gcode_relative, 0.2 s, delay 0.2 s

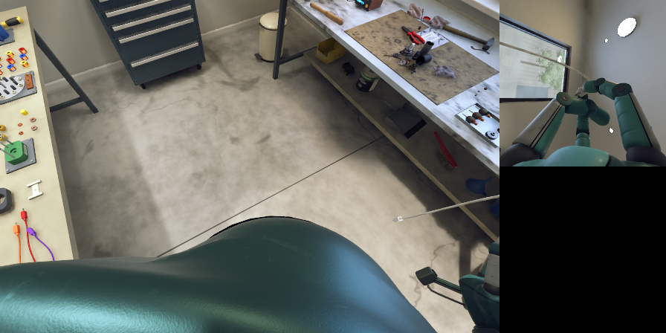R 305 -320 1297, 87 1 49, -49 -1 87, 20, tips 0 29 106, 9 5 147, -13 8 151. Base. Head 18 61. Camera 95 21 1633, 47 16 -87, 32 -95 0

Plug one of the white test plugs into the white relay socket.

G91 G1 X0.0 Y0.0 Z0.0 A0.0 B0.0 C0.0 S5.4
M100 (base) 0.7 0.0 0.0
